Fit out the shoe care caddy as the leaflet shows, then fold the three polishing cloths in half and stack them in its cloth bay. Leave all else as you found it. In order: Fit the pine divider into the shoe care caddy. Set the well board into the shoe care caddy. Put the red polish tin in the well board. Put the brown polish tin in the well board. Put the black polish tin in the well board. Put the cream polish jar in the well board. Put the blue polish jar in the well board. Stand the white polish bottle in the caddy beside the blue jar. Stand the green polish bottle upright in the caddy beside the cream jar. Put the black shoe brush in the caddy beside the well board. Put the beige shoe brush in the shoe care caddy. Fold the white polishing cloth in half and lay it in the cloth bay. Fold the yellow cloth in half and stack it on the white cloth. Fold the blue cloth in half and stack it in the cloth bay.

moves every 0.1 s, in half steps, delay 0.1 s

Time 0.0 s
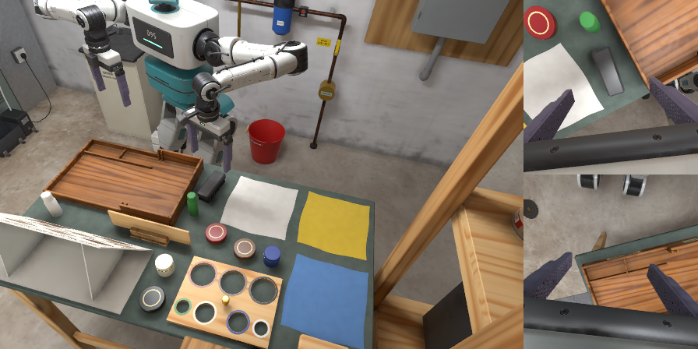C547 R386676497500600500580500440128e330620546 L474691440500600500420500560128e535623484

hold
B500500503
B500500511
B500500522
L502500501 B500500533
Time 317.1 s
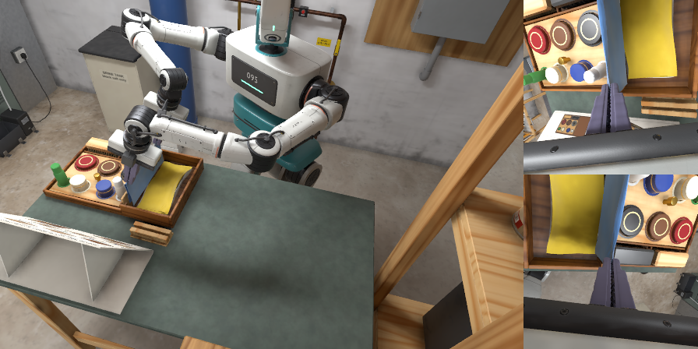C547 R427694462467594506408466520003e408622520 L415693417467593512591535479003e512644402

R506512502 L504512501
R510516501 L510518501
R515518501 L515518499502500501500e516504484
R520516498 L520516497
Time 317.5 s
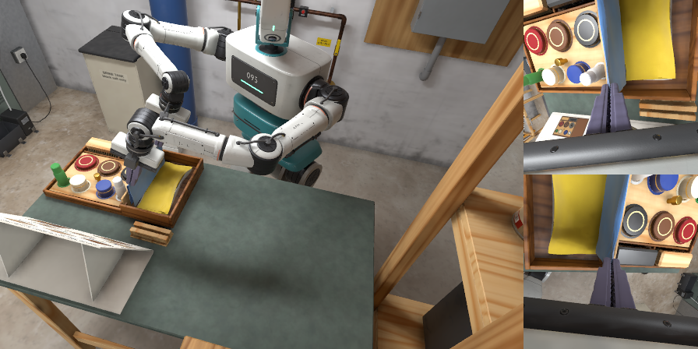C547 R428697462467594506408466520003e408623520 L417696417466593512591535479003e513645401

R523512495501500503500 L523510495501500503500
R525510496 L524512493
R525510496 L523512495
R522512497499500502500 L520514497499500502500
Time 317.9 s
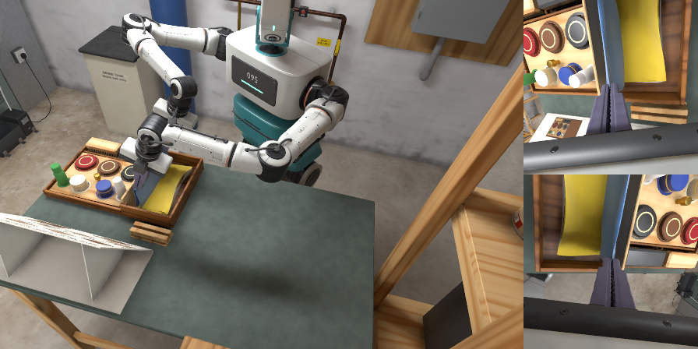C547 R433700461466594507409465520003e410624515 L422699416465593513591537480003e518647396

R520516497 L520516497501500503500
R520518497501500503500 L521518495501500503500
R518518496 L518516496
R518516496501502503500 L518518496501502503500
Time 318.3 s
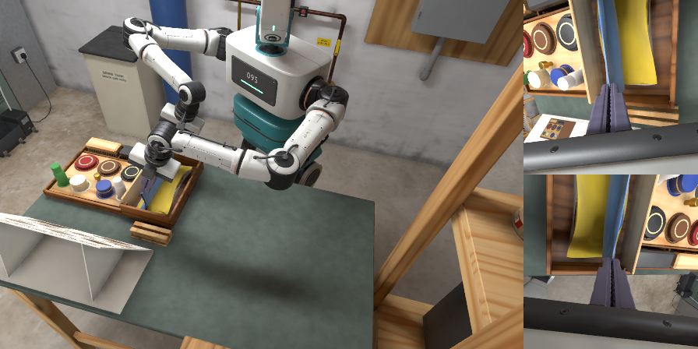C547 R438703460464593507409463520003e412625510 L426702415463592513590539480003e524650393

R518516496 L518518496
R518518496501500503500 L518518496499500502500
R518520498 L517518495499500502500
R518520498499500502500 L516520497
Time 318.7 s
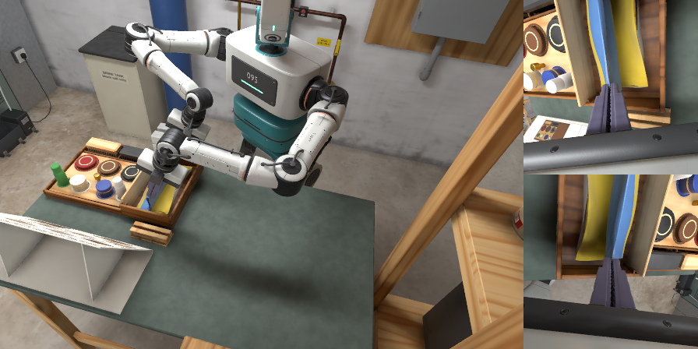C547 R442707460462592508410461520003e414627505 L431706414462592513589540479003e529652390

R518518498 L517520495
R516518497 L517520495
R516520497 L516520497501500503500
R516522497502500501500 L516520497
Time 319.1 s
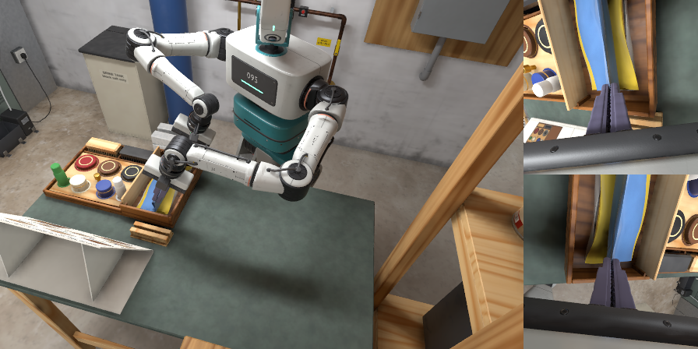C547 R446711459462592507410461520003e416629501 L434711413462591513589541479003e533655389

R516520497 L517518495
R515516499 L514518496
R513514498499500502500 L511516498
R509512499 L508512496
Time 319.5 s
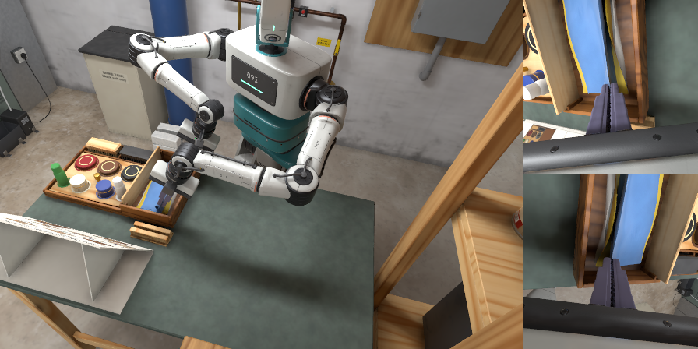C547 R449715458461592508410460520003e418632497 L438715413461591514589541480003e537658387

R506508500 L505508498
L503504499
R502502501
hold
R500500500
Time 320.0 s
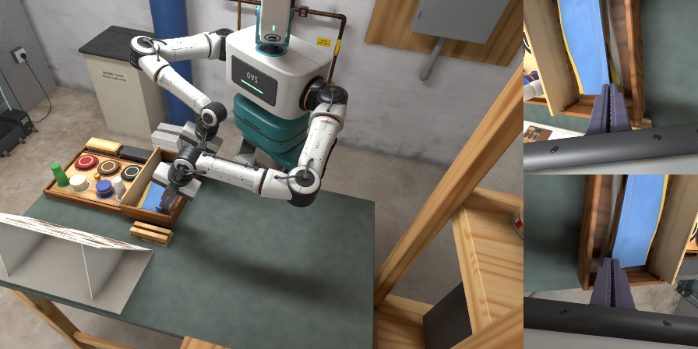C547 R450717458460592508411460520003e419633496 L439717412461591514589541480003e538659387

hold
R500500500501498498500 L503500499500498500500
L504500499498498499500
R500500500499498496500 L507500498499496497500
R502500501498496493500 L507500498499496496500
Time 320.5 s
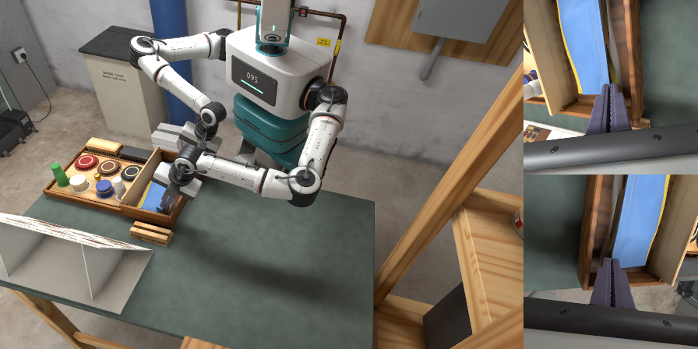C547 R450717458461592507410460519003e419633496 L439717412461591513589541480003e539659387

R502500501498496493500 L507500498498496493500
R500500500499496496500 L507500498498496493500
R500500500499496496500 L507500498498496493500
R502498501500496494500 L507500498499496496500
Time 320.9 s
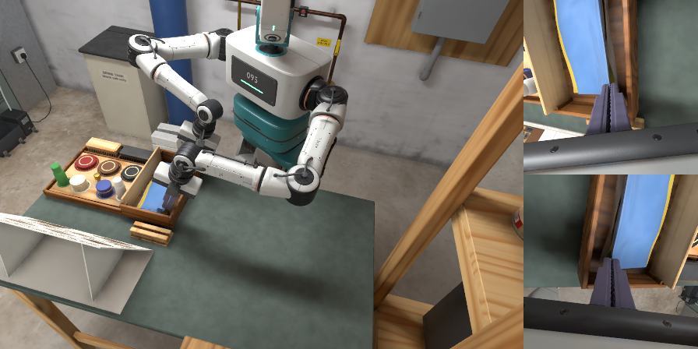C547 R450717458466594505408465516003e417633499 L441717412465593511592536483003e538658387

R502498501500496494500 L505498498499496496500
R500500500499498496500 L505500498499496496500
R500502500499498497500 L504500499499498496500
R500500500499498497500
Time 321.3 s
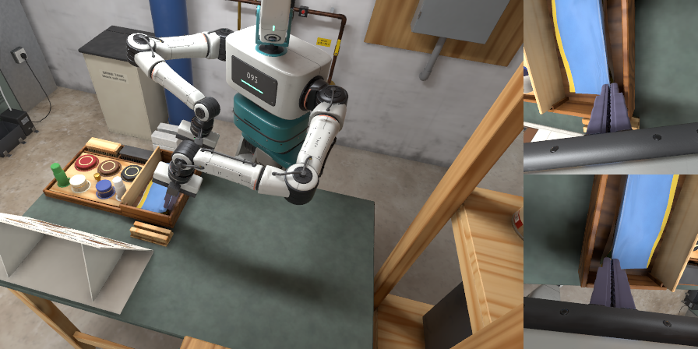C547 R451717458469595504406469514003e415633501 L442717412468594510593533486003e537657387

hold
R500500500
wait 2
R500500500500500500511 L500500500500500500511
R499500502
hold
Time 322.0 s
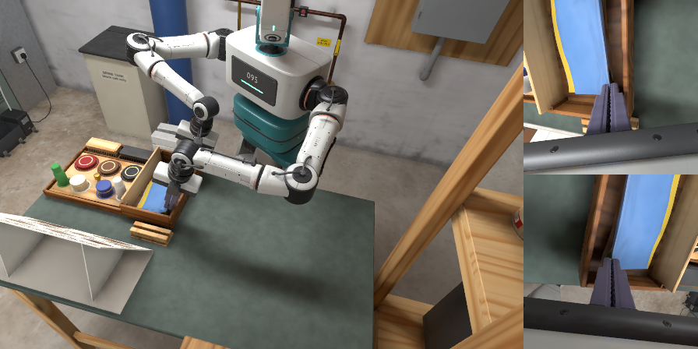C547 R451717458470595503406470514003e415633502 L442716412469595510594532486003e536656387

hold
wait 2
L500500500
R498500499
L498500499
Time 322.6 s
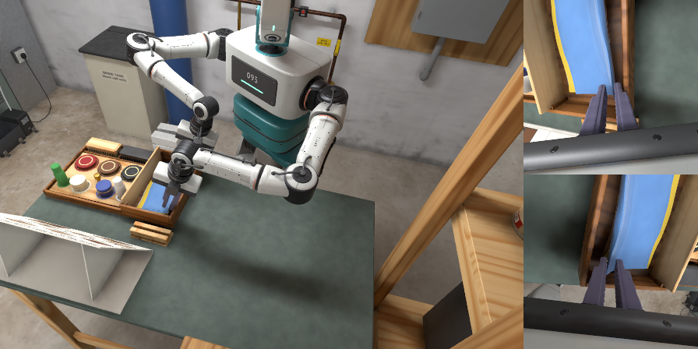C547 R450717458470595503406470514014e414633502 L442716412469595510594532486014e536656387

R498500499
R500496500 L500496500
R503488499 L502486501
R507476498e505480498 L506476500
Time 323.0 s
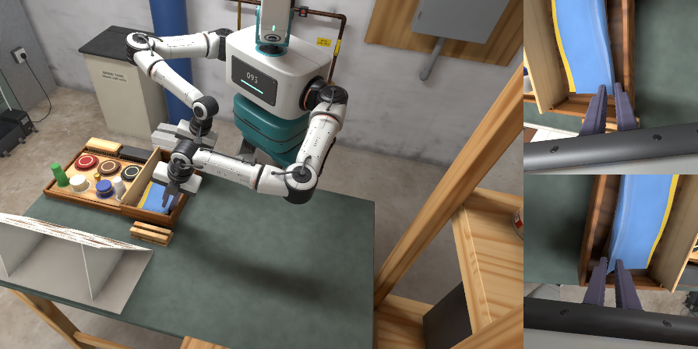C547 R450716458470595503406470514014e414633502 L442716412469595510594532486014e536656387

R510468497 L510468497
R510464497501500498500 L512464496499498497500
R510464497499500496500 L513466498499498496500
R510464497500498494500 L515464499500498494500e499472497
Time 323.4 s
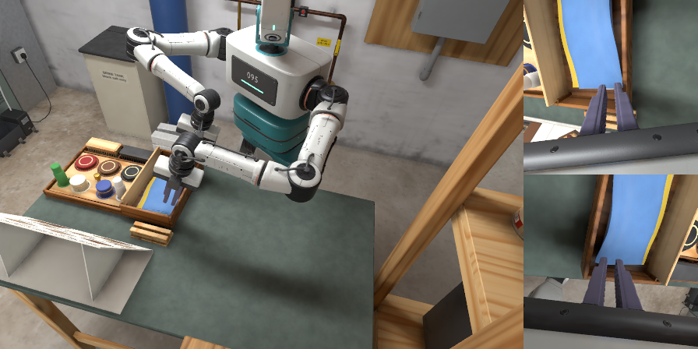C547 R452709457471596503405471514014e415629502 L444709411470595509594531486014e537653387

R513464498499496491500 L518464498499498491500
R511466498499496491500 L518468496499496491500
R510472497499498491500 L516472497499496491500
R509478499500498494500 L513476498498498493500
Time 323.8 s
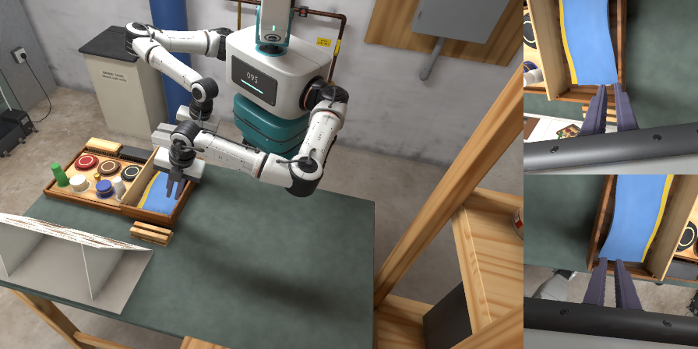C547 R455701457477597501403477511014e414626505 L448701410475597508596525489014e537648386

R507484498499498496500 L509482499499498496500
R504490499 L506490500
L502498501501500498500
L500500500
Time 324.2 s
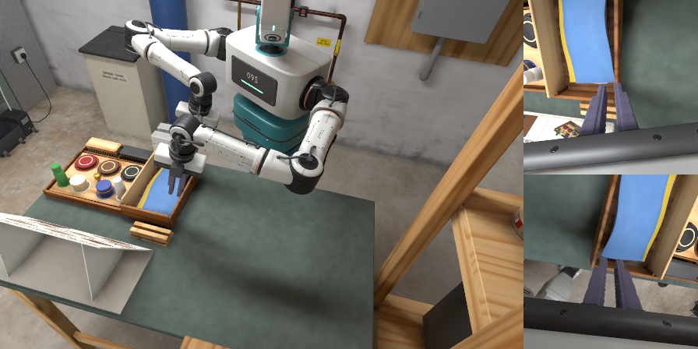C547 R456698457480598501403480511014e414625506 L450698410478597507597523490014e536645386

hold
hold
R504490499499496496540 L511490498499496496540
R511478500499492491540 L525478494499492491540
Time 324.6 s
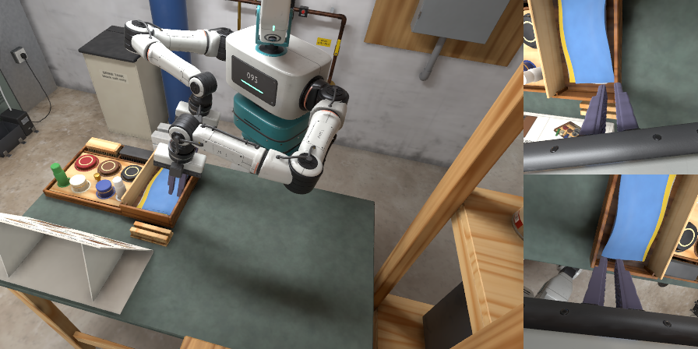C547 R456698457480598501403480510014e414625506 L450698410479598507597522490014e536645386

R517466500498488487540 L538468494498488487540
R522460497499484485540 L548462496499484485540
R525462494501484485540 L554462496499484485540
R529468496500484487540 L559466495500484487540
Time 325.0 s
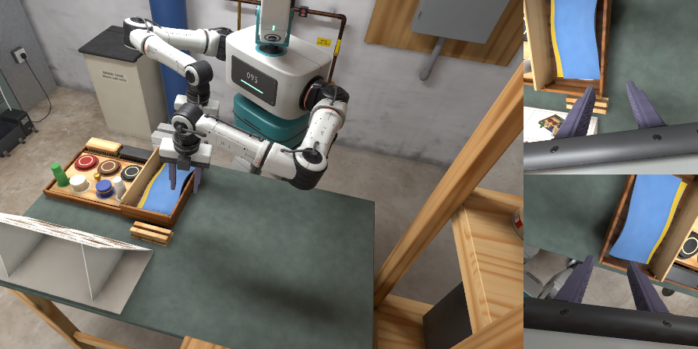C547 R460690456490600498400490500068e413624509 L459690409488599504599512500060e538641386

R534474495501480490540 L563474497501482490540
R536478494501478492531 L568480499503478492536e549484488
R536482494500480494500 L571484498502478494500
R538484494502480494500 L573486498500480494500
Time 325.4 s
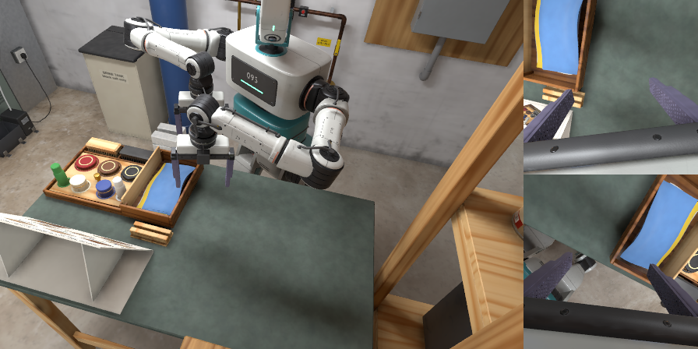C547 R468685455498600498401498485128e414623507 L474685408494600504599506515128e546637384

R534486493501482496500 L566486500503482492500
R530488494499484496500 L555488500502484494500
R521492495499488496500 L540492501501490496500
R514494496501492498500 L527494501501492496500
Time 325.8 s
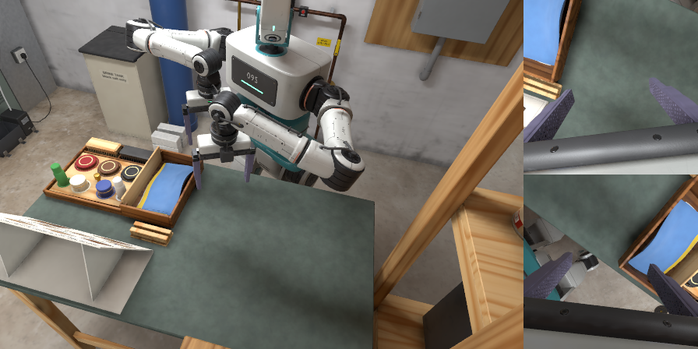C547 R475682454501600498404501472128e417622503 L488682408497600504596502528128e557636382

R507496498 L515496501
L504500499
hold
hold
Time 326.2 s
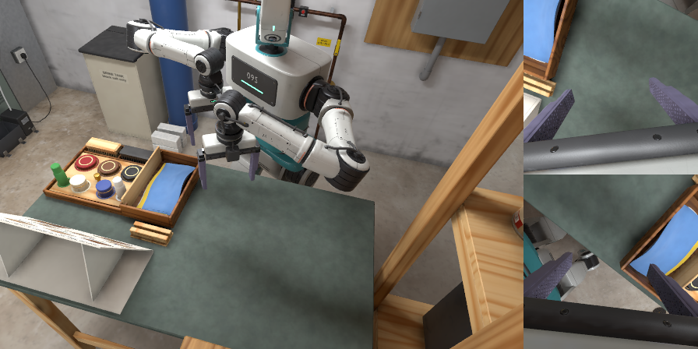C547 R476681453502600499405501470128e418622502 L490681408498600504595501530128e560636382

hold
hold
hold
hold
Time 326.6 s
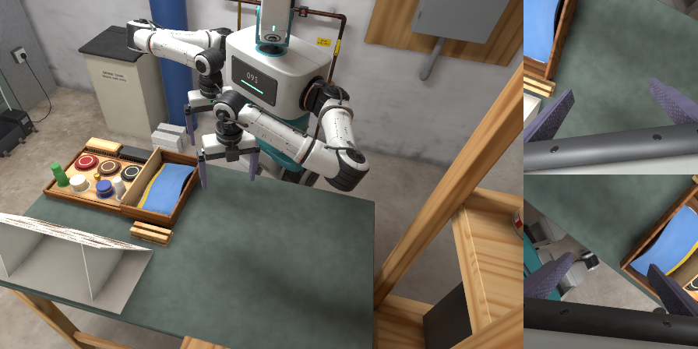C547 R476681453502600499405501470128e418622502 L490681408498600505595501530128e560636382

hold
hold
hold
hold
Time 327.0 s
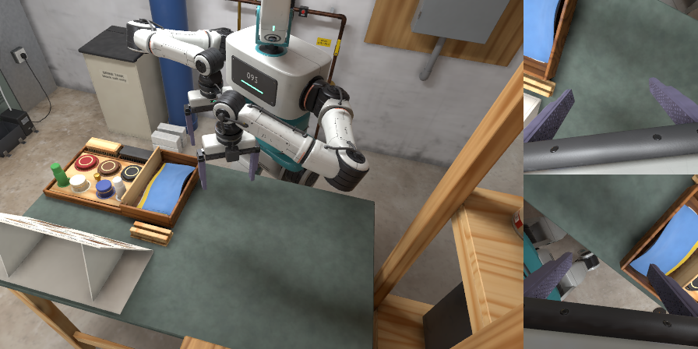C547 R476681453502600499405501470128e418622502 L490682408498600505595501530128e560636382

done
